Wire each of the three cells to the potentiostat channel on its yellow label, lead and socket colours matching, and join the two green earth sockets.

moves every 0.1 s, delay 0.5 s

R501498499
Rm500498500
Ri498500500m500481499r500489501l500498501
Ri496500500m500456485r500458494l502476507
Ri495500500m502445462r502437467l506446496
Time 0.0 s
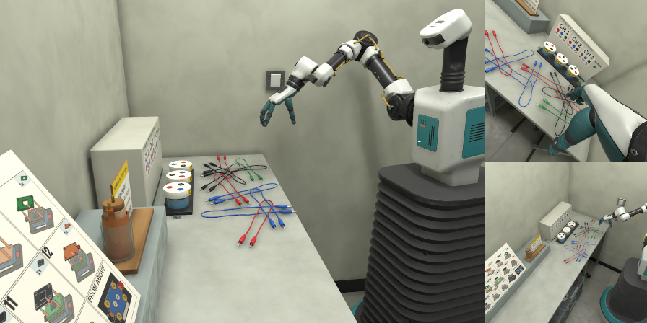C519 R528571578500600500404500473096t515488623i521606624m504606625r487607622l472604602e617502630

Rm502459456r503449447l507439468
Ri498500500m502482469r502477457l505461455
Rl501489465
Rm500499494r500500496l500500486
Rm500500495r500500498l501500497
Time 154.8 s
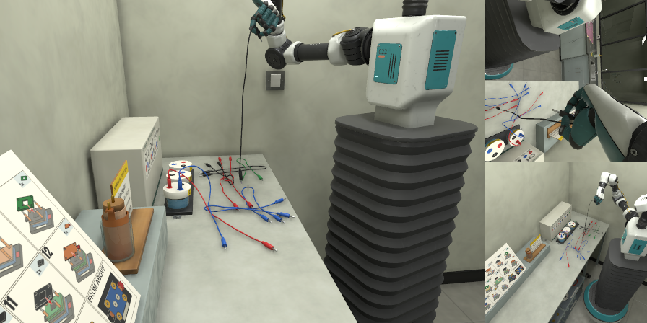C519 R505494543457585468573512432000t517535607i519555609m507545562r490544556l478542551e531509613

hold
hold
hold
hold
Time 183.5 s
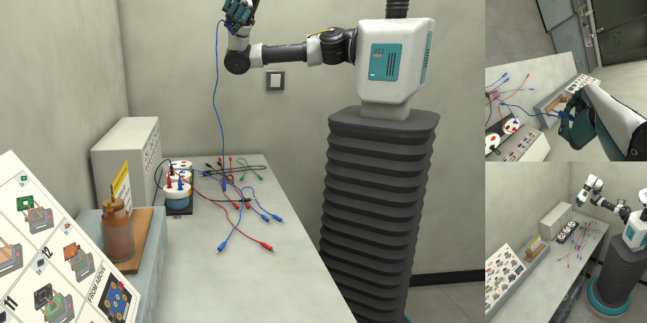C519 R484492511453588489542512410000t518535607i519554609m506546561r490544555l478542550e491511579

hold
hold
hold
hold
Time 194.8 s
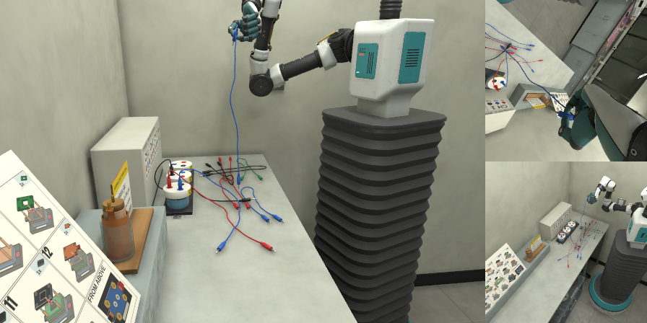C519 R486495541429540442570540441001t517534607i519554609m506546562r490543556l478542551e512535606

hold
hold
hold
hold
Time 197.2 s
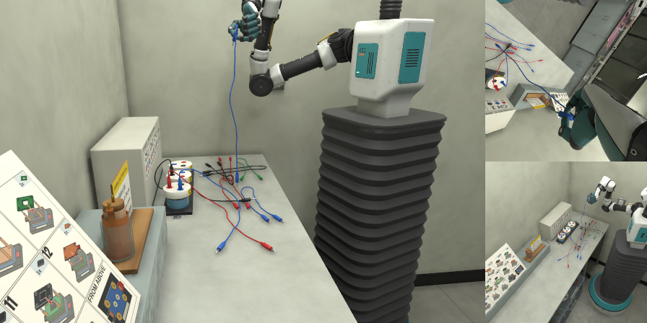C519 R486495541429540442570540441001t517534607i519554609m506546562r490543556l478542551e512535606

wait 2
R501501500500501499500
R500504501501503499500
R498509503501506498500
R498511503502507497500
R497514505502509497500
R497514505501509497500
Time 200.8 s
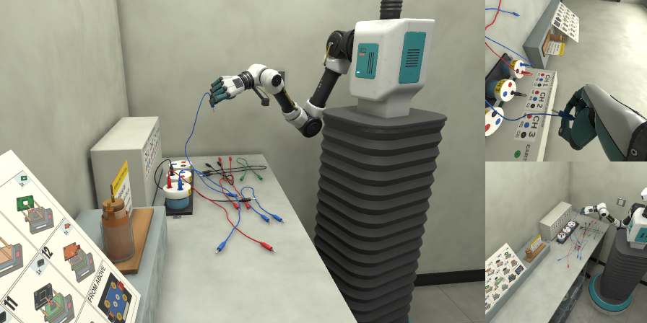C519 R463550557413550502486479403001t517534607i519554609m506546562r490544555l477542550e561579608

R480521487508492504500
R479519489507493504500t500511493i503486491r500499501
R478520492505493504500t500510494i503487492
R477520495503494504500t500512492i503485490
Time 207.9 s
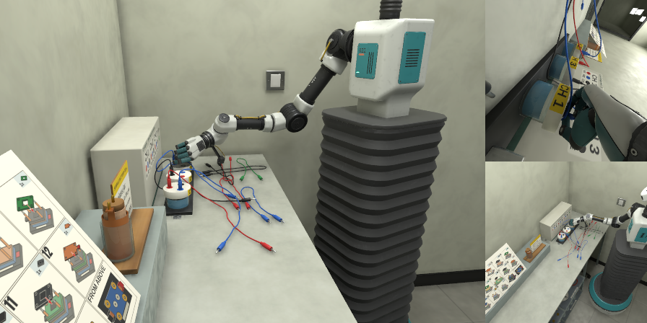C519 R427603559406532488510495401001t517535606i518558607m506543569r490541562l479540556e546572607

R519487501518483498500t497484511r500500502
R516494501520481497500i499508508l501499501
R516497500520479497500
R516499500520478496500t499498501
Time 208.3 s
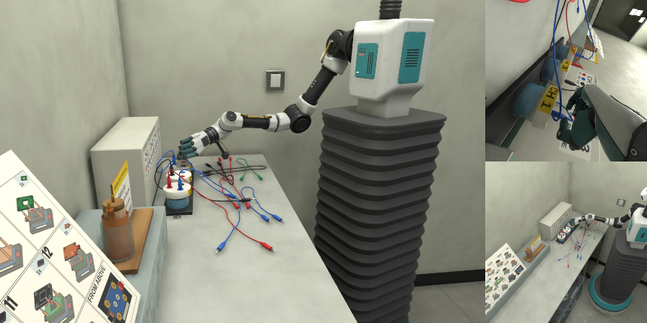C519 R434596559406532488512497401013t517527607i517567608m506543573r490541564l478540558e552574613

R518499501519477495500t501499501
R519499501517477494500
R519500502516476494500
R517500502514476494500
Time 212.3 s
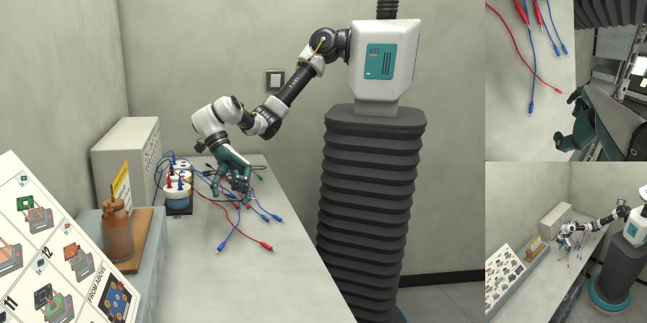C519 R485593459490567426590538521043t515507619i515586621m506543574r490541566l479539560e513564550

R487496556519499502500
R487497557520500502500
R487499556520501502500
R486500556521501503500
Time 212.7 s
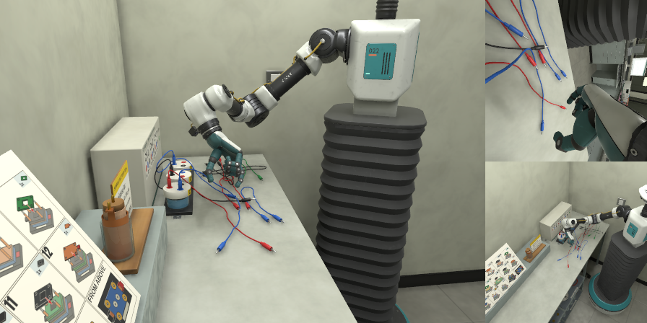C519 R480591481492580440591530528043t515507619i515586621m506543574r490541566l479539560e503557565

R487500556521502503500
R487501555521503503500
R487501555521503503500
R487503556522503503500
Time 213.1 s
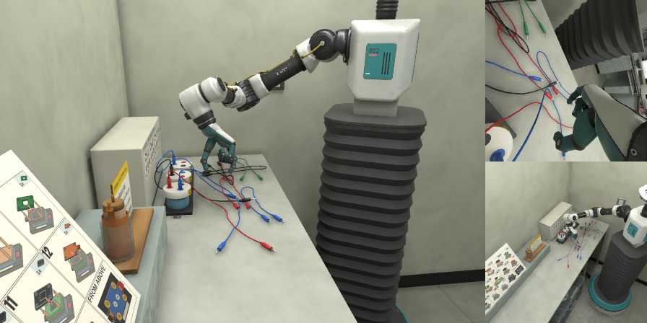C519 R474590506490593464590524536043t515507619i515586621m506543574r490541566l479539560e496545579

R488503555521503503500
R488504556521503503500
R489505556520503504500
R491507557519503503500
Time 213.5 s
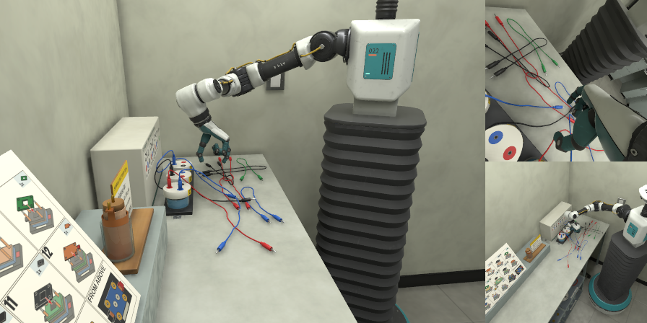C519 R467592533485599497591515539043t515507619i515586621m506543574r490541566l479539560e491531590

R492507557518502502500
R493510556516500501500
R494513555513498501500
R494522551506495500500
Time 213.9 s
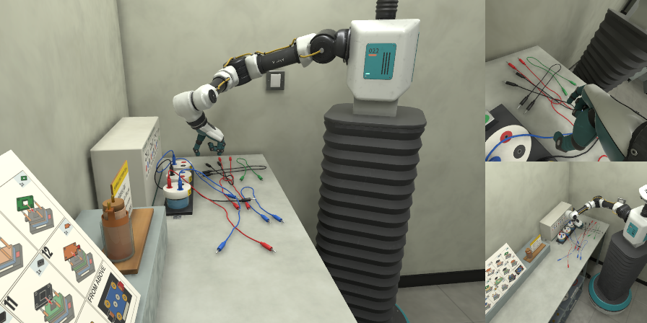C519 R462594555482596523592508538043t515507619i515586621m506543574r490541566l479539560e490524593

R494529543499492498500
R497528527496493498500
R501520509
R502512500
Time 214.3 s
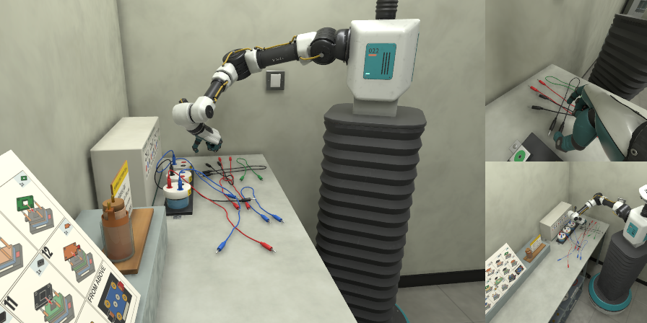C519 R458598579480587546592501538043t515507619i515586621m506543574r490541566l479539560e490518596

R502507498
hold
R502499499
hold
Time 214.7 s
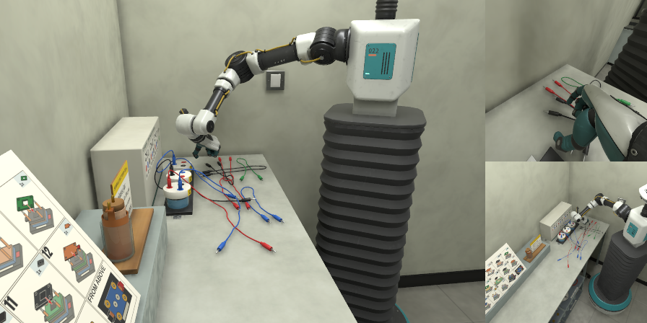C519 R455610594478587544589500546043t515507619i515586621m506543575r490541566l479539560e492521601

hold
hold
hold
hold
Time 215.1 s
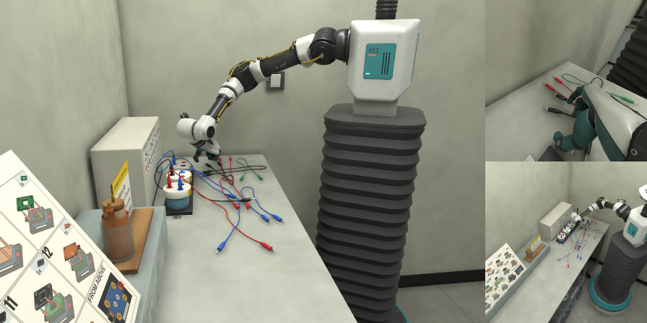C519 R455613594478587543589500546043t515507619i515586621m506543575r490541566l479539560e496530602

R501497498
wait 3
Rt500507493i501489487
Rt501512487
Ri501491489
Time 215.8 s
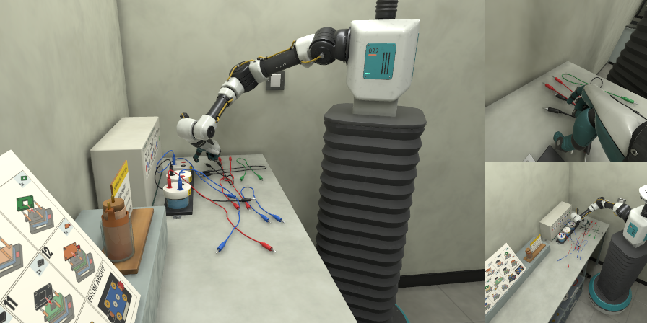C519 R455613594478587543589500546043t515507619i515586621m506543575r490541566l479539560e496530602

Rt501508493i501492497
Rt501505498i501495500
Ri501495500
Ri500496500
Rt500501500i500497500
Rt500503500
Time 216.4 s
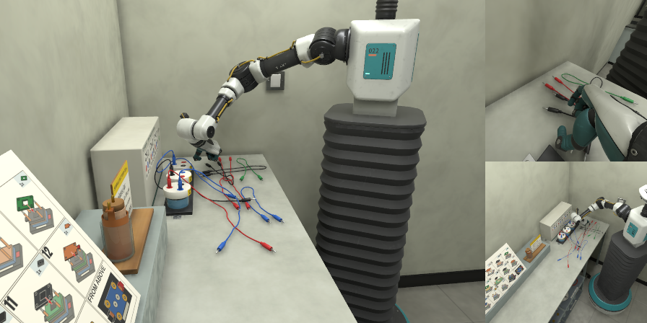C519 R455613594477587543589500546026t516518608i516575608m506543575r490541566l479539560e496530602

Rt500504500
Rt500501499i500498499m500500499r500500499l500500499
Rt501504499i501494498m500500497r500500497l500500498
R502501504500499500500t500501500i500498500m500501500r500500499l500500499
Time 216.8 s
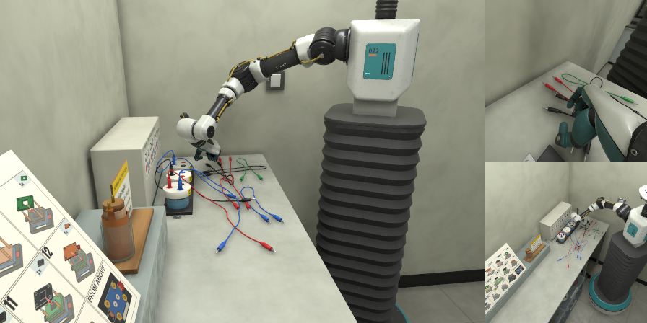C519 R455613594477587543589500546018t517523606i517568608m506543574r490541566l479539560e496530602

R502507511499496500500t501504499i501497499m500500499r500500499l500501499
R502511516499495500500t500500501i499504501m500500502r500500502l500500501
R502511517500495500500
R503512516500495500500i499503501
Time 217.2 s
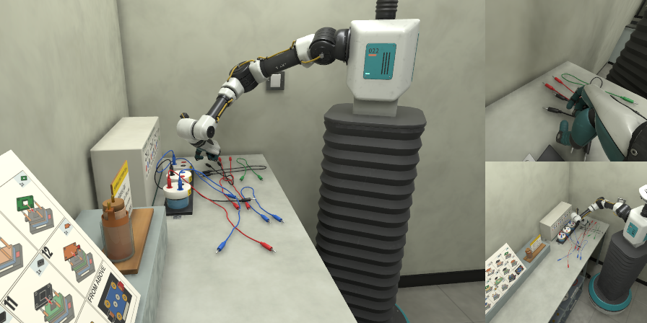C519 R455613594477587543589500546013t517526606i517566607m506543574r490541566l479539560e496530602

R503512514500494500500t500499500
R502512511
R501512508500498500500
R501511505
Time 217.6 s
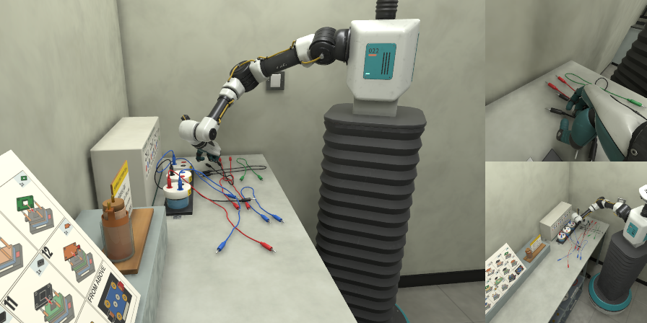C519 R455616598476588542587500550009t517529606i518563607m506543573r490540565l479539559e497530604

R502508502
R502504500
hold
hold
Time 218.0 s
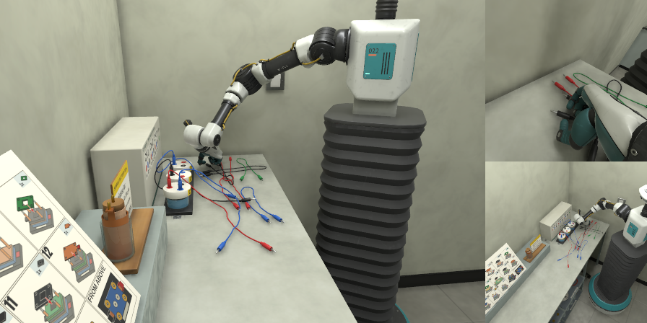C519 R456622604473588540583500556012t517528606i517567608m506543574r490540566l479539560e500534606

hold
R501500499t500505500i501496500
hold
Ri501496500
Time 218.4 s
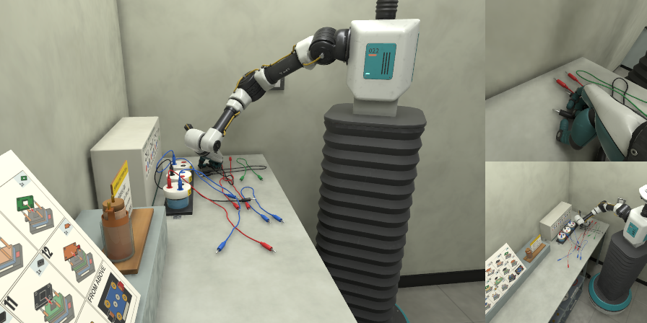C519 R456626605473588540583500556012t518528606i517566607m506543574r490540566l479539560e503540606

Ri500496501
Ri500496501
Rt499498501i500496501
Rt499496500i500495500
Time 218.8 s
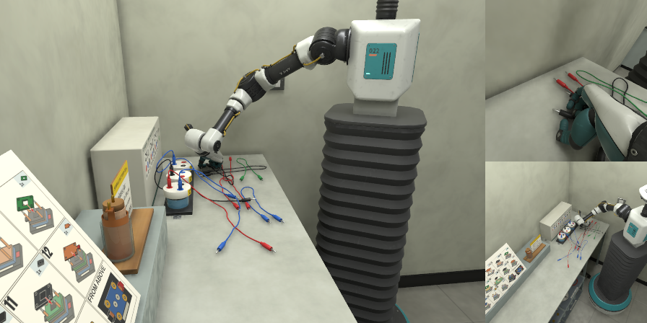C519 R456626605473588540583500556011t518528606i518566607m506543574r490540566l479539560e504540606

Ri500495500
Ri500495501
Ri501496501
Ri500500501
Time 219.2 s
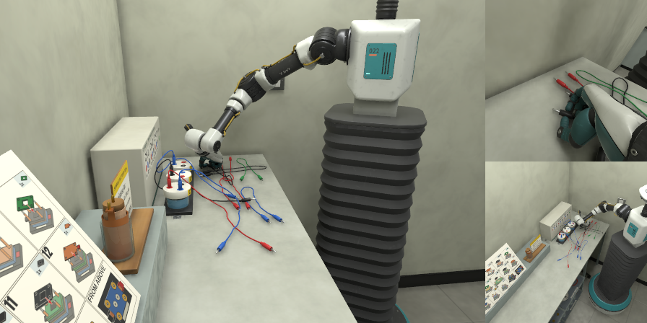C519 R456626605473588540583500556004t518533606i518560608m506543574r490540566l479539560e504540606

Rt500509497i501494495m500500498r500500498l500501499
Rt502518492i503486489m500500497r500500497l500500497
Rt503524488i505481485m500500497l501500497
Rt502521488m500500497r500500497l501501497
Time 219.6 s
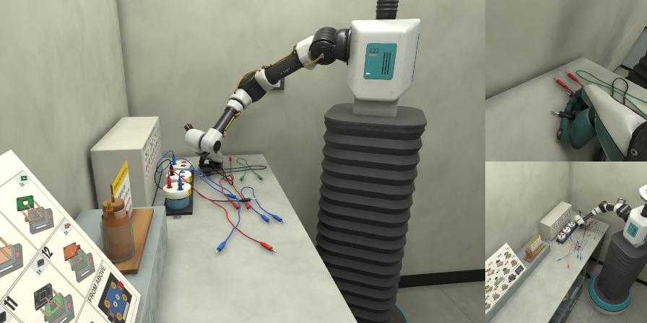C519 R456626605473588540583500556004t518530605i519555607m506543574r490540566l479539560e504541606

Rt502522486i505478483m500500497r500500497l501501497
R502500500t502522486m500500497
Rm500500497r499500497l500500498
hold
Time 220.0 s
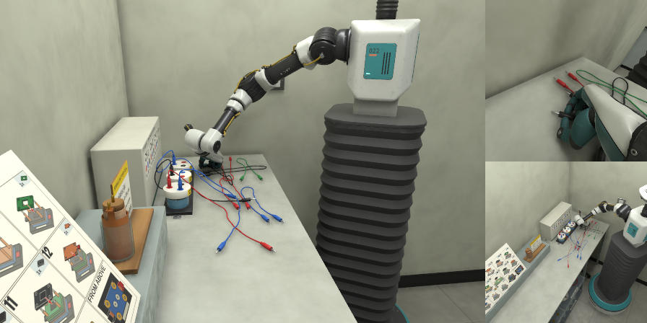C519 R456626605473588540583500556001t518533605i519554607m507543572r491541564l479539558e504540606

R502499500m500500497r500501497l500500498
R502495500
R502489501t502521485i505477481m500500497r500501498l500501498
R501481500t502519486i505478482m500501498r499501498
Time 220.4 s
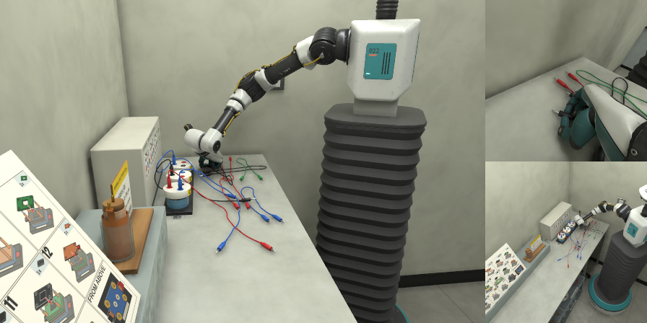C519 R456626605473588540583500556000t518534606i519554608m507543569r491540561l479540555e504540606

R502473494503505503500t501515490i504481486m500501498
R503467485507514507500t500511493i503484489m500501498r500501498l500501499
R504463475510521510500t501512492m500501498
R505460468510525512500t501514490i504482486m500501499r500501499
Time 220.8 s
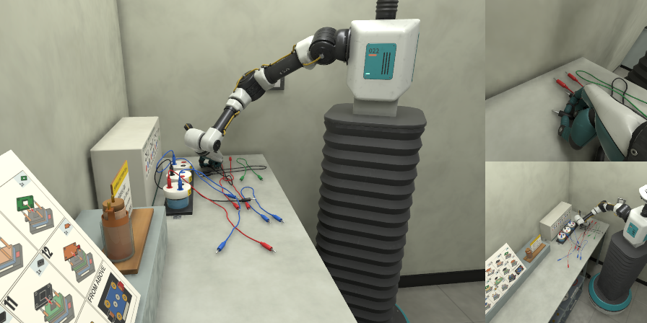C519 R456625605473588539583500556000t518535606i519555609m507543565r490541558l479540552e502537606

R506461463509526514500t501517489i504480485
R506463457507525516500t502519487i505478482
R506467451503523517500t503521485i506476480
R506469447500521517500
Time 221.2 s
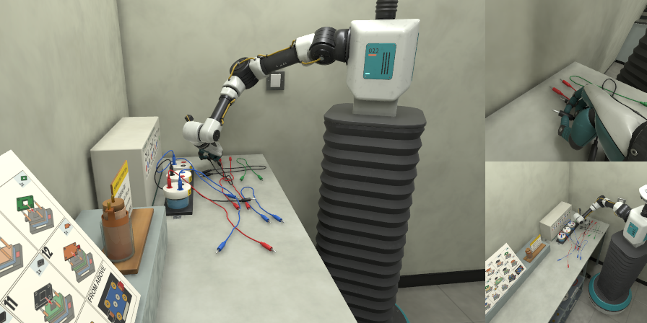C519 R456613600473582551591504542000t518535606i519555609m507545562r490542556l478542551e495526604

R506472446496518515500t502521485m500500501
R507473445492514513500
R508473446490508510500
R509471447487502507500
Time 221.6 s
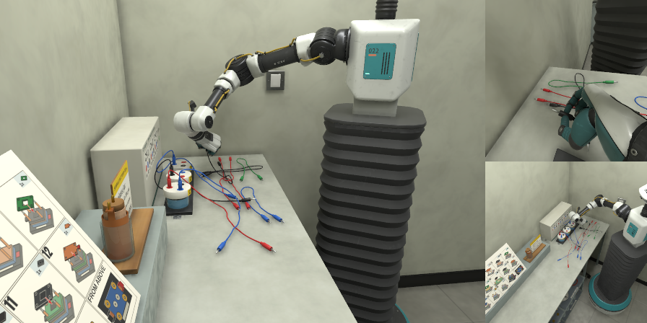C519 R458600586477572566597519513000t518535606i519554609m507545562r490543555l478542550e492524599

R509470449485497504500
R508467451484492503500
R508465453483488502500
R509463455482484502500
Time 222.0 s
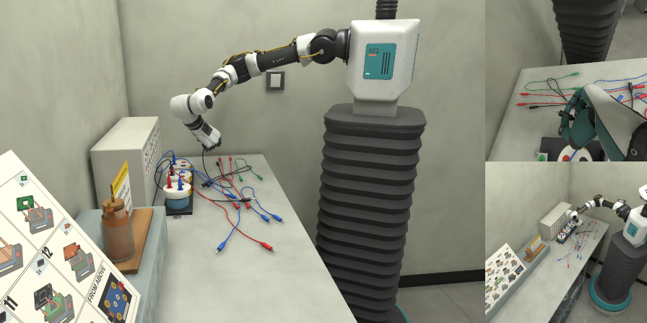C519 R460588564478572566592538489000t518535606i519554609m507545563r490543555l478542550e490522594

R509461456481481502500
R509459457480479503500
R509457460480480504500
R509457463481482505500
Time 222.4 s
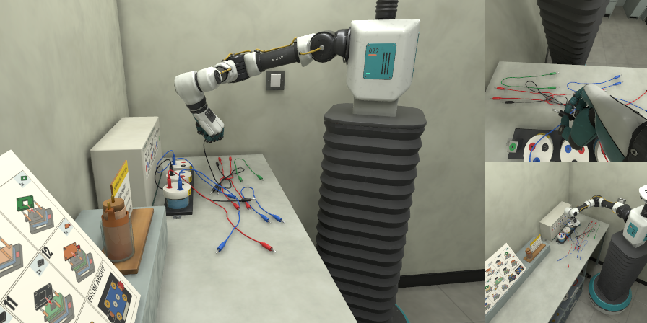C519 R463576542470583548590541486000t518535607i519554609m507545563r490543555l478542550e488521590

R508454465482485507500
R507451466481489508500
R506450469481493507500
R505448471481496506500
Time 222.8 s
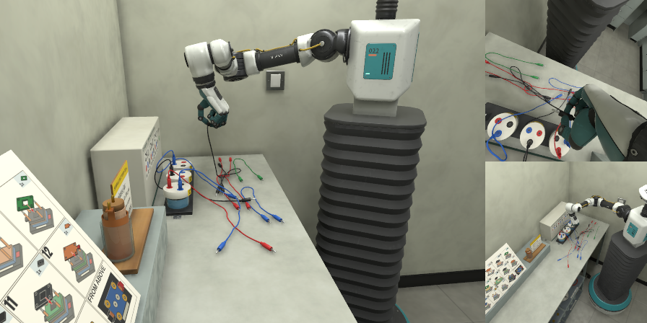C519 R466560522458590513591543500000t518535607i519554609m507545563r490543555l478542550e487520587

R505447473480499505500
R505446474479501503500
R505448476480502501500
R504452477481503499500
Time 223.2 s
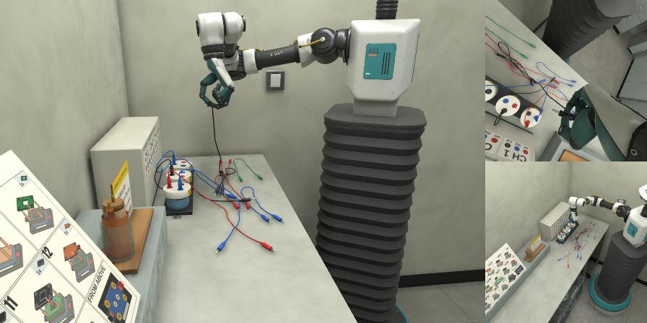C519 R469541507449584481585552504000t518535607i519554609m507545563r490543555l478542550e485518583

R504457479483503498500
R503461482484503497500
R503466484486503496500
R503469486487502496500
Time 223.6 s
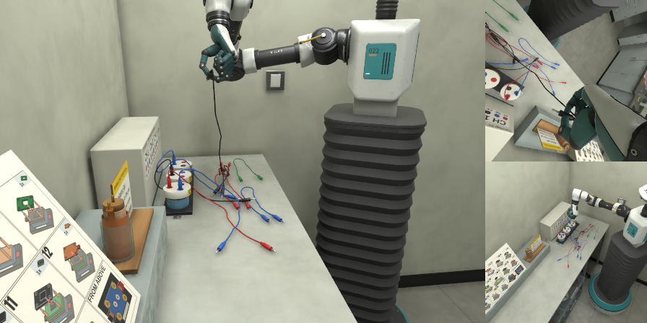C519 R470519496445572457582556489000t518535607i519554609m507545563r490543555l478542550e484517577

R503474488489501497500
R502480492492501498500
R502488495495501498500t502519486i506478481
R502494498t501515490i505481485m500500499r500501499
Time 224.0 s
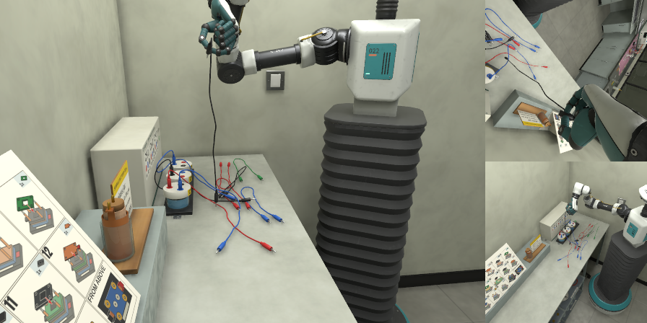C519 R471500486446561443583547471000t518535607i519554609m507545563r490543555l478542550e483517567

R502497499t500510493i503484489m500500498l500501499
Rt500508495i503487491
Rm499500500
Rm500500501r500500501l500499501
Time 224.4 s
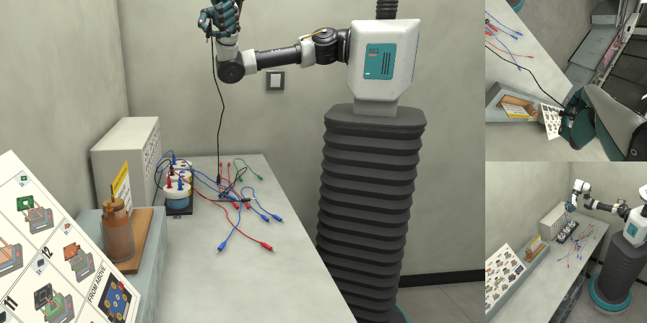C519 R472492483447556436585540465000t518535607i519554609m507545563r490543555l478542550e483517563

hold
hold
hold
R502499500
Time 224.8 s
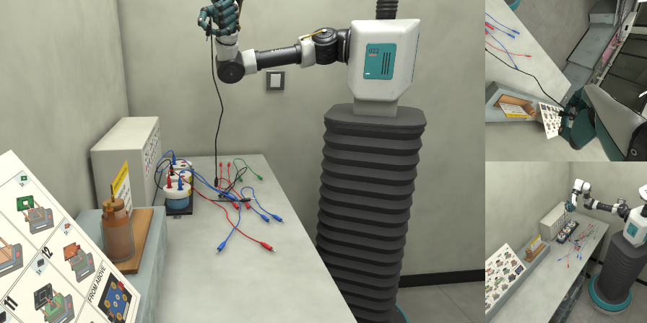C519 R472492483447556436585539464001t518534607i519554609m507545561r490544555l478543550e483517563

hold
hold
hold
hold
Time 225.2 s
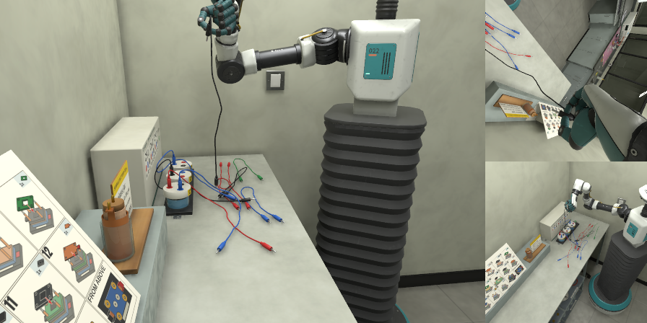C519 R472492482447556436585539464001t518534607i519554609m507545562r490543556l478542551e483517563

hold
hold
hold
hold
